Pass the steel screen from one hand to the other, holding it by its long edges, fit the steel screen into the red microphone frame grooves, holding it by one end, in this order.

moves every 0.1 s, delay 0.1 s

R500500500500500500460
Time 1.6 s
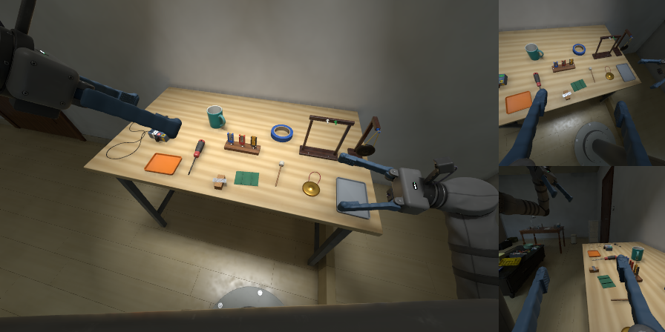C550 R557592318404507526525486596124e613624225 L458549323546573550577496436124e367558287

R494504504499500498460
R484509509498500494460
R470516517497500488500
R459523523496499483460
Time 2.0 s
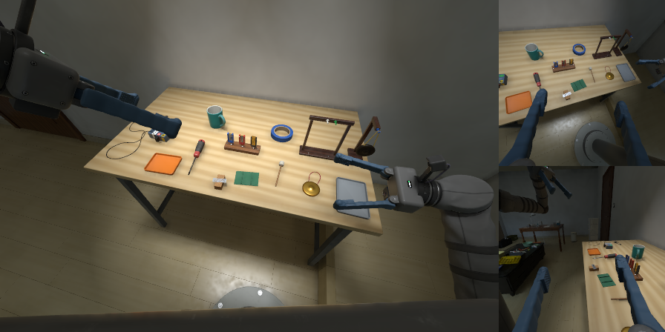C550 R554594319404511526524487596111e614624227 L458549323546573550577496436124e367558287

R452527527495499480460e511493544
R450529528495500479460e508492552
R450530528495500478471e504491558
R451530528495500477500e501489564
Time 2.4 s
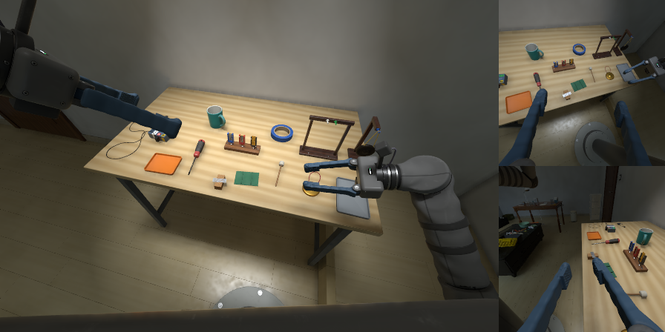C550 R538603328408533523520488597036e617622240 L458549323546573550577496436124e367558287

R452529528495500477500e495487569
R453529528494501477500e487486571
R454529527494501477500e479485572
R454529526494500477500e472484572
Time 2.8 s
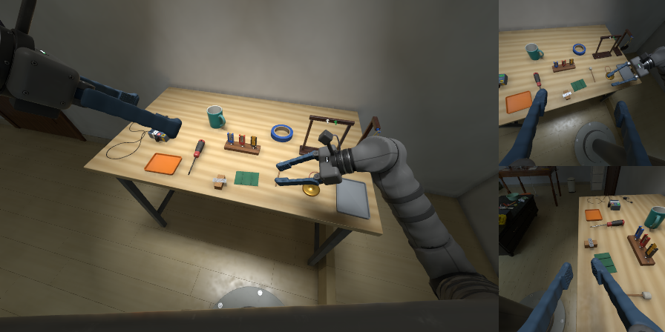C550 R522613338420557519516489598036e616618263 L458549323546573550577496436124e367558287

R455529525495500477500
R456529525495500477500
R457530524495500477500e460472565
R458530523495500477500e461462565
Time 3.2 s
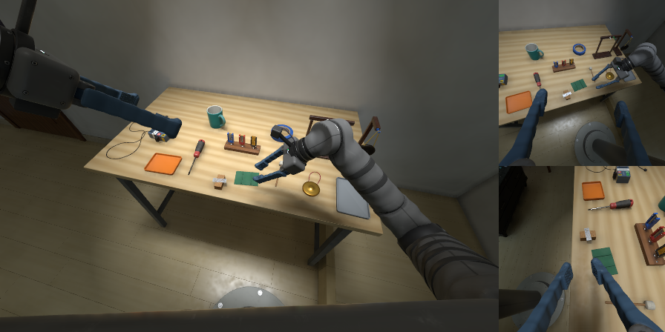C550 R505624347440579513513493599036e602610292 L458549323546573550577496436124e367558287

R461530522495499477500e460454563
R463531521495500478500e456451558
R465533520494500478500e449452551
R466535518494500478500e441454544
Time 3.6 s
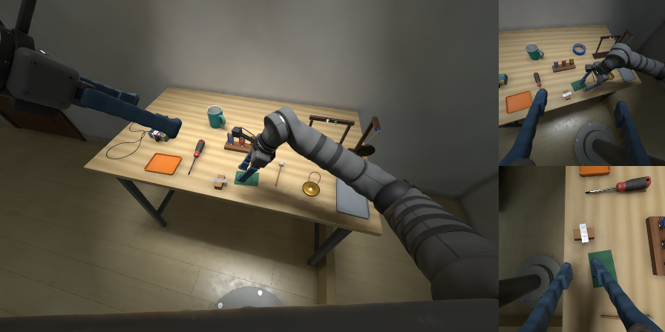C550 R493634354460591508511496599036e592599308 L458549323546573550577496436124e367558287

R472533515495500480500e442462533
R479529510497500483500e448475521
R488521506498500488500
R493514503499499493500
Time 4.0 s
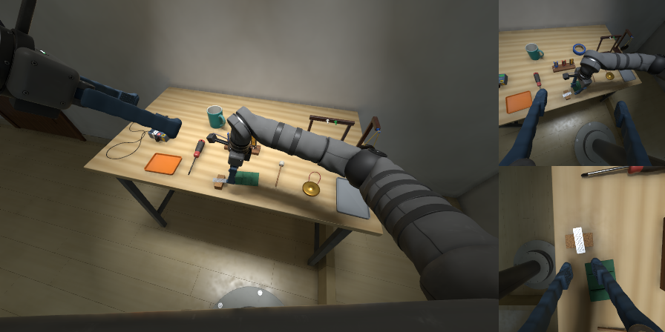C550 R483645358483599502510500600036e570585321 L458549323546573550577496436124e367558287

hold
R498503500500500499500
hold
hold
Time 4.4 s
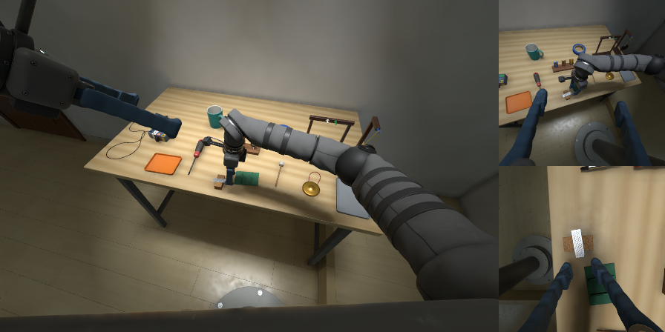C550 R483647359486599501510500600036e567584321 L458549323546573550577496436124e367558287

hold
R500501500500500500489
R498507500e498499500
R496514500e495499501
R494518500e493501500
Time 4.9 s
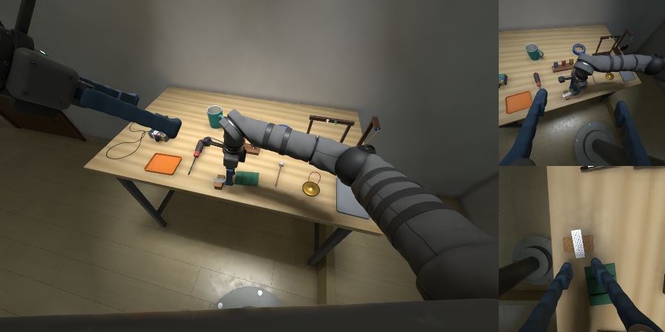C550 R482648359486599501510500600036e567584321 L458549323546573550577496436124e367558287

R494519501
R495515500
R497512500501500500500
R498507501
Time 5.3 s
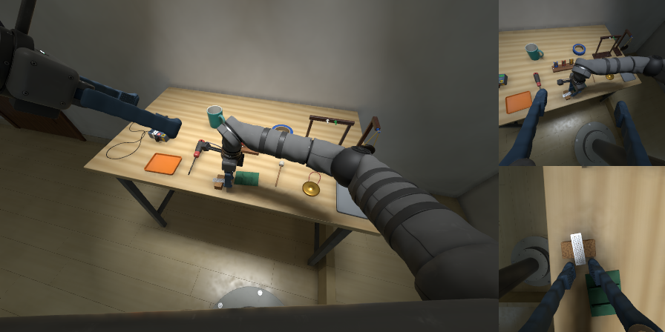C550 R480654359486599501510501600025e564585321 L458549323546573550577496436124e367558287

hold
hold
hold
R500500499500500500475
hold
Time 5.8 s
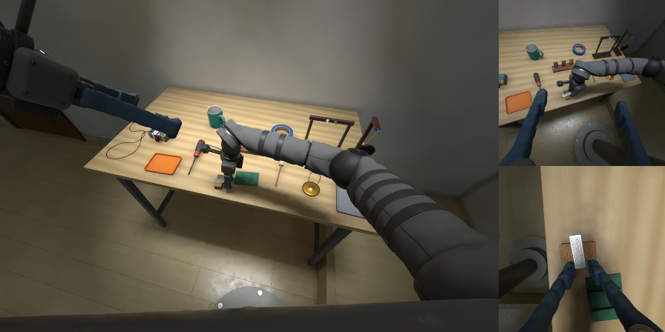C550 R480656359486599502510500600025e564586321 L458549323546573550577496436124e367558287

R500500500
hold
hold
hold
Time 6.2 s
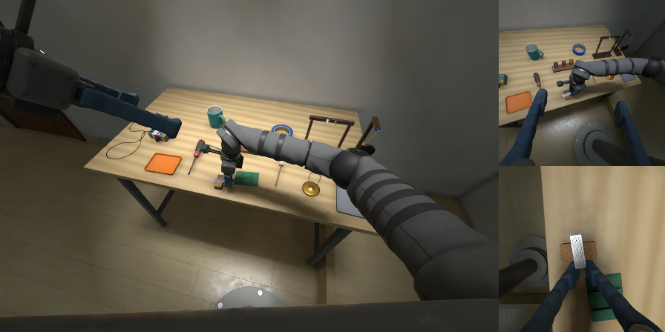C550 R480656359486599502510500600009e564586321 L458549323546573550577496436124e367558287

hold
hold
R502488500500498504500 L502508508501503499460
R504477501500497509500 L504518518502506498460
R506466503499496514500 L507529529503510496460
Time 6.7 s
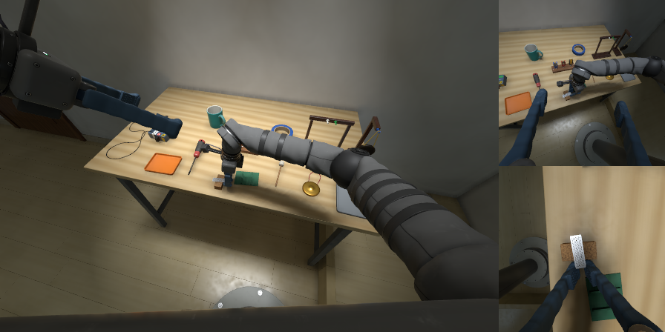C550 R480654359484599502509500600008e564586321 L458550324547573550575496434124e367558286

R506463505498495518500 L508537537503513495500
R506463507498494521500 L509541541504514495460
R507466508499494522500 L510543542505515495460
R508469509499494522500e531514487 L511543541505515494460e512544492
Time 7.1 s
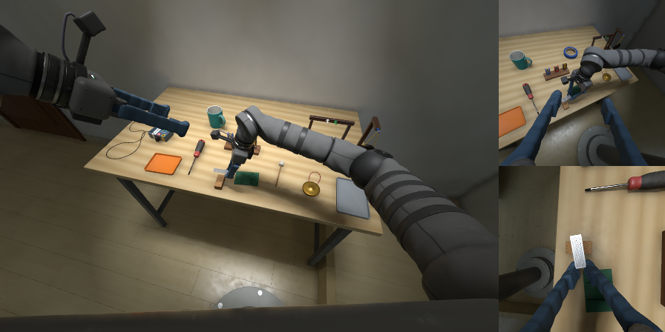C550 R482642361464593499503502600008e576586320 L461562337558568544564495424070e367572282

R507471510499494522500 L512544541505516494475
R507473510499494522500 L513544541505516494500
R507474511499495522500 L514544540505516494500
R508476511499495522500 L516544539505516494500
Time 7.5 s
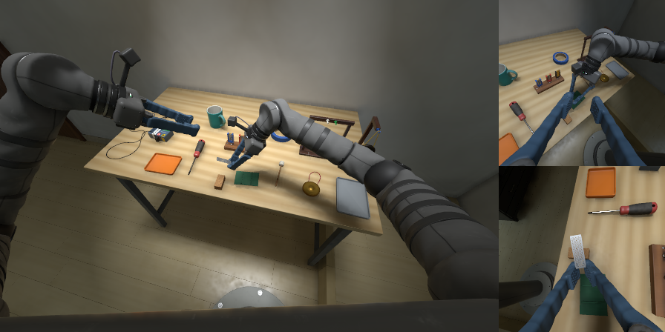C550 R485631364440580494494503600008e587591314 L466578352572561534546495411034e373588281

R507477511499494522500 L517545538505516494500
R508478512499494522500 L521546535505516494500
R507478512499494521500 L523545531505516494500e531522516
R506482510499496518500 L524539524505513495500
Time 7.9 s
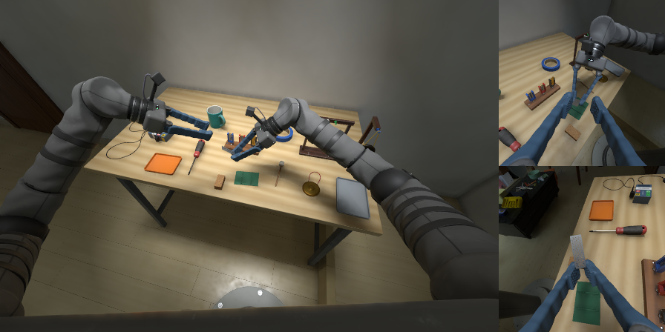C550 R488623368423562489487502599008e590594311 L473594364582554521527497404034e382596286

R505485508500497515500 L522531517504510496500
R503490505500498510500 L516519509503506498500
L510511504501503499500
R500498501500499503500
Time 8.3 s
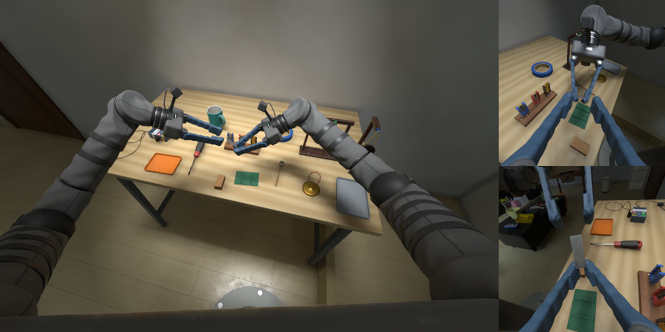C550 R489619370415551486483500599008e590596310 L479602369585550515517500402034e389600289

hold
hold
hold
L506505501
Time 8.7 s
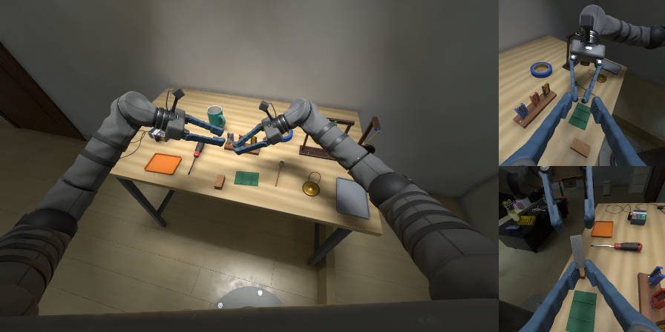C550 R489619370414550486483499599008e590596310 L479602369585550515517500402034e389600289

L512511502
L514513502
L511510502
L506505501
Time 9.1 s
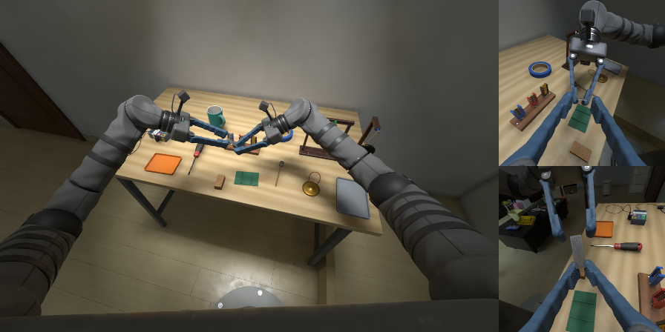C550 R489619370414550486483499599008e590596310 L483606369585550515517500402034e391602290

hold
hold
L500500500500500500466
hold
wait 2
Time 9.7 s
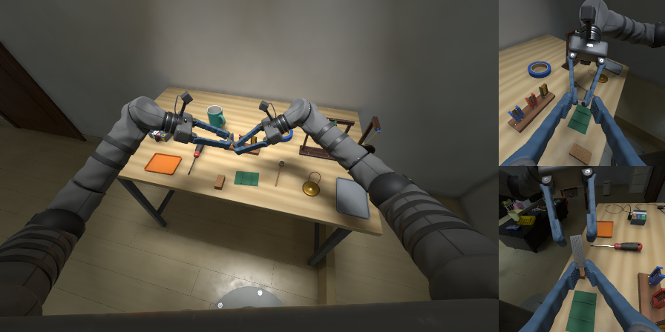C550 R489619370414550486483499599008e590596310 L484606369585550515517500402034e392602290

hold
hold
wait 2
R500500500500500500536
hold
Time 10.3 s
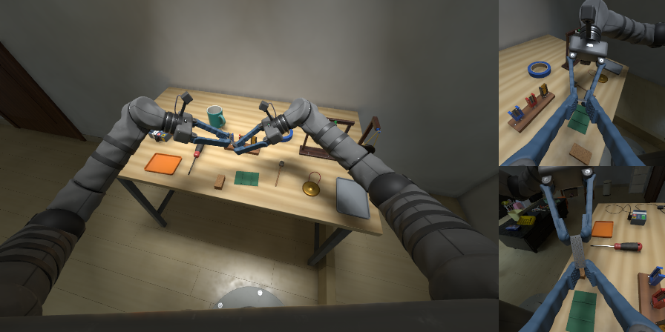C550 R489619370414550486483499599008e590596310 L484606369585550515517499402016e392602290

hold
hold
hold
hold
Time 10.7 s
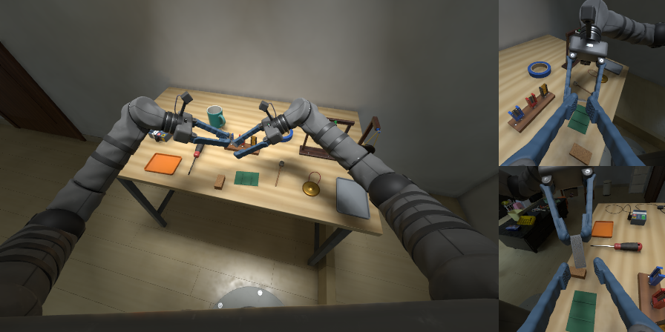C550 R489619370414550486483499599045e590596310 L484606369585550515517500402016e392602290

R507497501 L501501503499498501500
R518492502500502499500 L502501508498494503500
R534488502500506499500 L505501515496489505500
R547488499500512499500 L506502521494485507500
R552493496499518499500e549512464 L507503525492482509500
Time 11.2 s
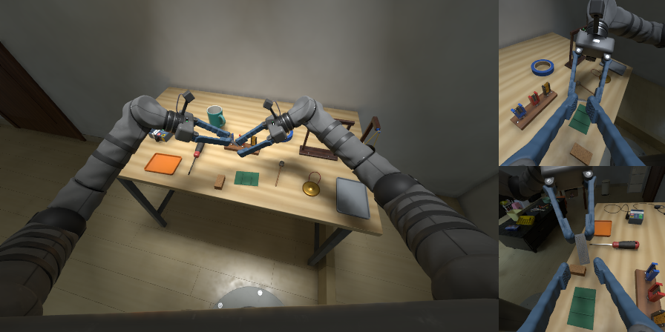C550 R496616371414551489487499599045e598596307 L484607373582553520525497403016e393601292

R549499493499521499500 L508504527491480509500
R541505490499523499500 L508505527491479510500
R536509489500523498500 L507506526492479510500e519490520
R529510489500521498500 L507506526492479510500
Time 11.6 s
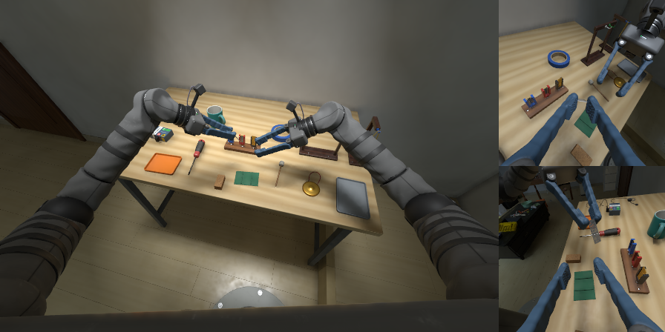C550 R510616369415552507508500600045e610600296 L487608380572563529544492410016e397598297

R522508491500517499500 L507508525492479510500
R514506494500511500500 L507508525492479510500
R507503497500506500500 L507509525492479510500
R503501499 L506510524492479510500e522475525
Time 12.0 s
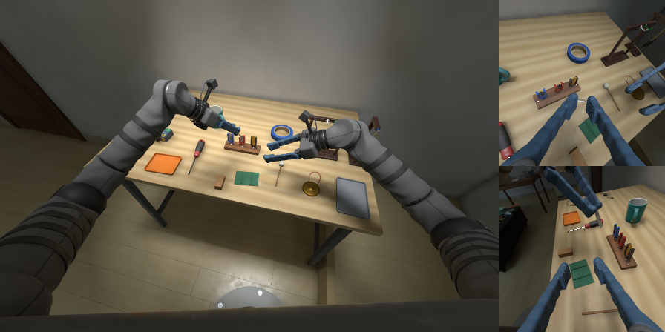C550 R519619366419553525529500596045e619603284 L489610389556574538565489425016e404594304

L506511523491480510500e520467526
L505511523491480510500e520461526
L504513522492479510500e523460525
L504514521492479509500e527460523
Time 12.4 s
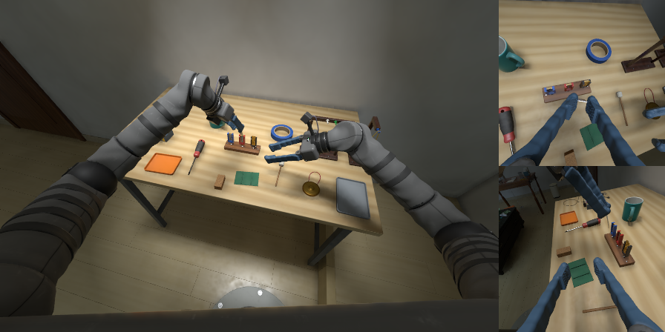C550 R519619366420553527532500595045e620603283 L492615398535584541584491446016e414581315

L503516520492479509500e532462521
L501516518492481509500e534465518
L500515515494484508500e532471514
L499511510496489506500e525480509
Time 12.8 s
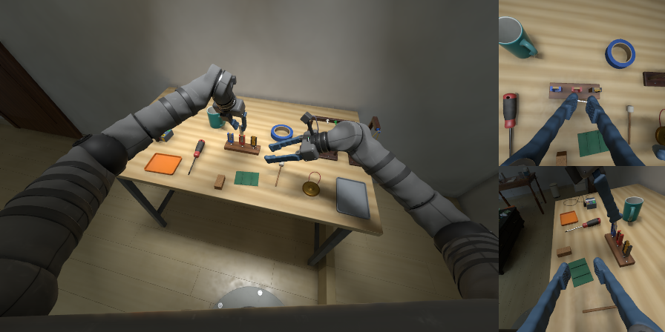C550 R519619366420553527531500595045e620603283 L493620404517591538595496468016e424569321

L499507506498493503500e516489505
L500504503
hold
hold
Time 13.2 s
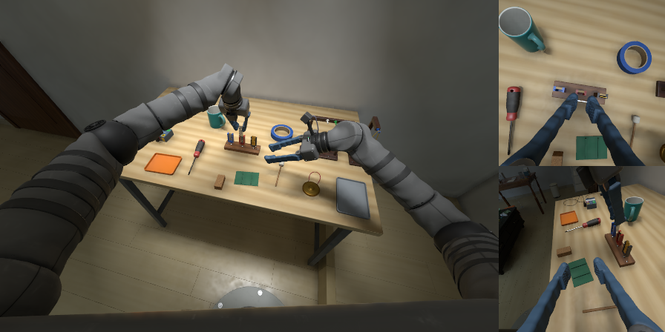C550 R519619366420553527531500595045e620603283 L492623407510592537597499476016e428566322

hold
hold
L501502505499500501500
L502504509
L503505510
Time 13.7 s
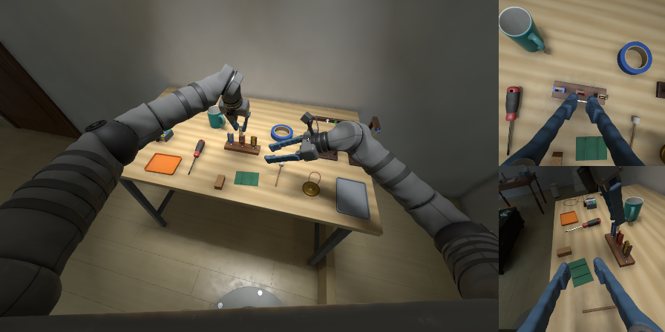C550 R519619366420553527531500595045e620603283 L492623407510592537597499476016e429566322

L501506506
L501506503
L500507501
L500506500
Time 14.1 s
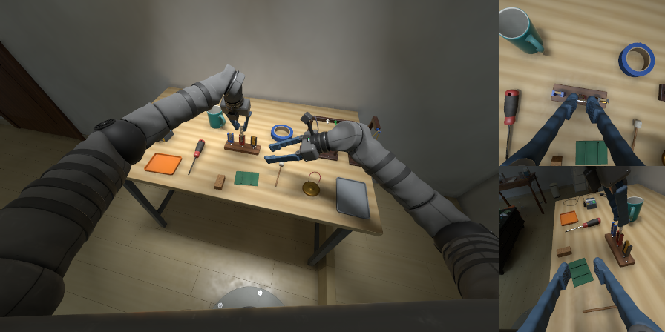C550 R519619366420553527531500595045e620603283 L493625410509593536597500476016e433567323

hold
hold
hold
hold
Le499492501
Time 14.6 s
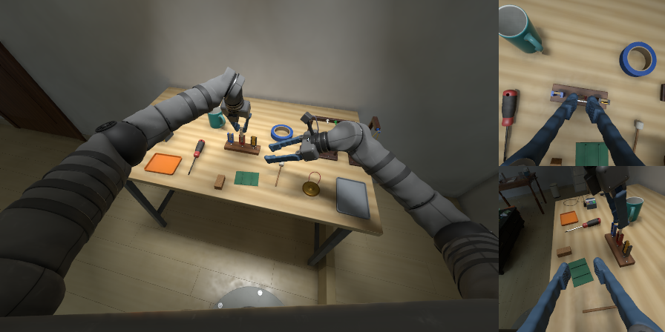C550 R519619366420553527531500595045e620603283 L493626410509593536597500476016e432567323

Le498484503
Le498478504
L500499500e498476503
Le499475503
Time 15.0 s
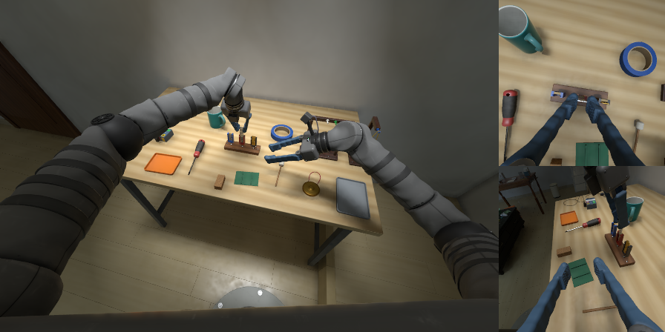C550 R519619366420553527531500595045e620603283 L493627410509593536597500476016e432563323

L500503500e501481502
L500510500
L500516500497500500500
L500520499493500502500
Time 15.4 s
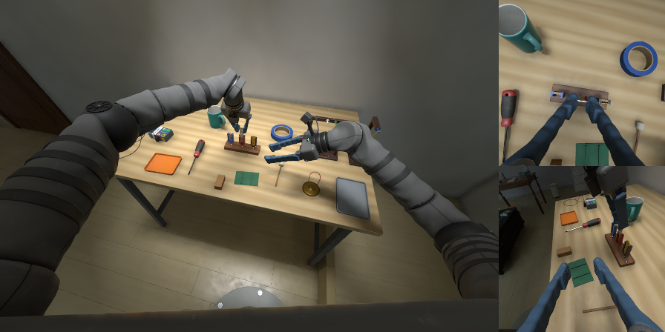C550 R519619366420553527531500595045e620603283 L493628410509593536597500476016e432557324

L500519499488500503500
L500517499485500504500
L499514499485500504500
L499510498487500504500
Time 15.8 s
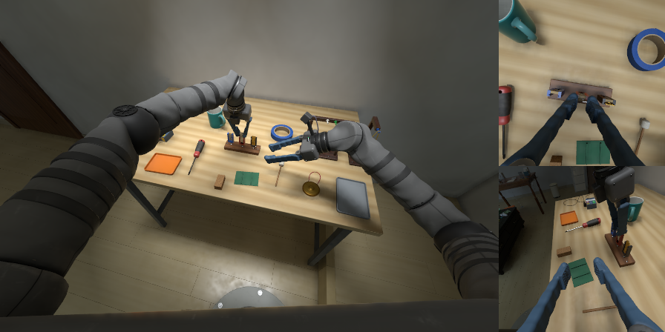C550 R519619366420553527531500595045e620603283 L493634410506597523597499476016e442559324

L500506497492500503500e570505487
L500503497496499502500e544503490
L500502497e518502495
Le506501498
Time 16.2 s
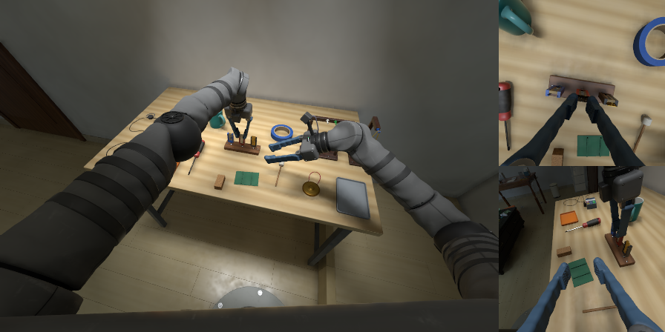C550 R519619366420553527531500595045e620603283 L493636409504599514597500476016e465561321

hold
L500502497499500500500
hold
hold
L500502497499500500528
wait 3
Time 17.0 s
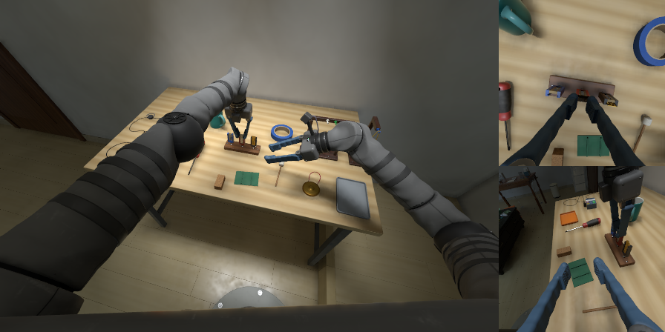C550 R519619365420553527531500595045e620603282 L493636409504599514597500475016e466561321

hold
hold
hold
hold
L500499501
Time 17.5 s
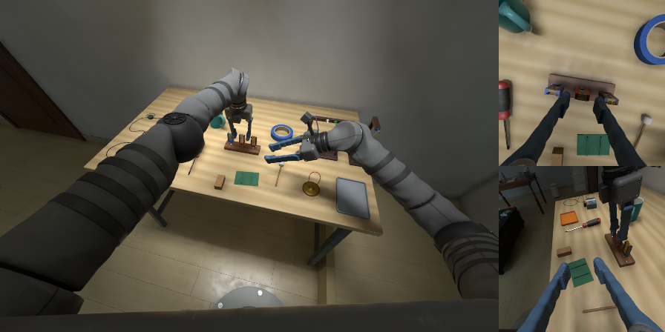C550 R519619365420553527531500595045e620603283 L493637408504599513597500476044e466561321

L500494504503500500500e472495507
L500490502505500499500e445490512
L498487499506499499500
L497485494508500497500
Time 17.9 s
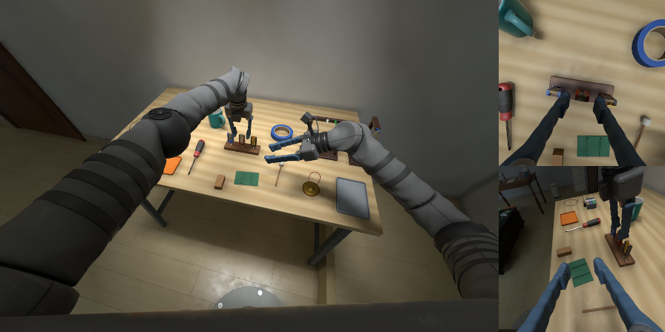C550 R519619366420553527531500595045e620603283 L493634409504598518597501476044e453558324

L496478490511500497500
L492473486513500496500
L490468481516500495500
L487465474518500494500
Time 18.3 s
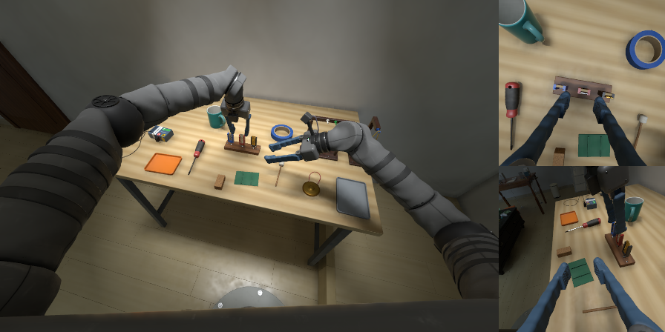C550 R519619365420553527531500595045e620603283 L491626405507594532597501476044e429553324

L486465471519501494500
L488471473515501495500
L492480480510501496500
L496490489
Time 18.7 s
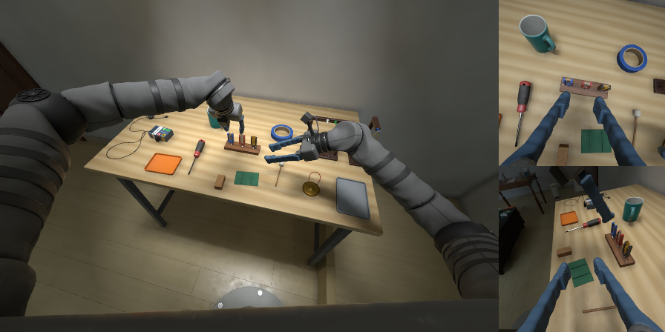C550 R519619366420553527531500595045e620603283 L487616397512586549597500476044e412549320

L499496495502500499500
L500499499
hold
hold
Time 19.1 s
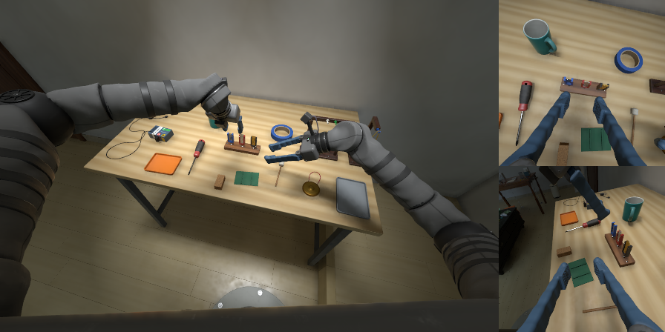C550 R519619366420553527531500595045e620603283 L486615395513585552597500476044e407548318

hold
hold
hold
hold
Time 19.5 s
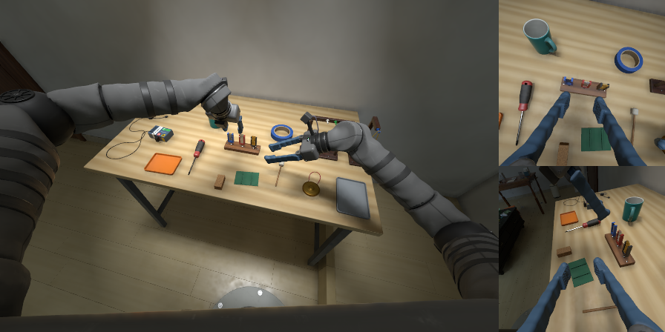C550 R519619366420553527531500595045e620603283 L486615395513585551597500476044e407548319

hold
hold
hold
hold
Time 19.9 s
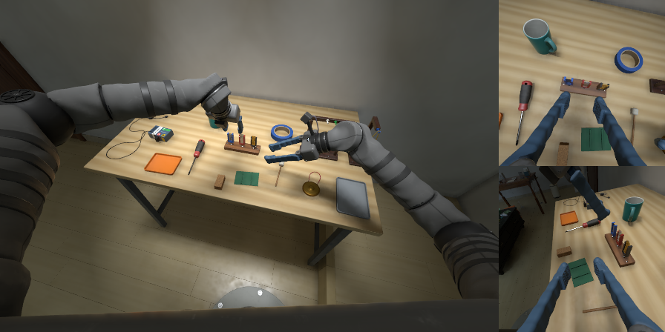C550 R519619366420553527531500595045e620603283 L486615395513585551597500476044e407548319

done
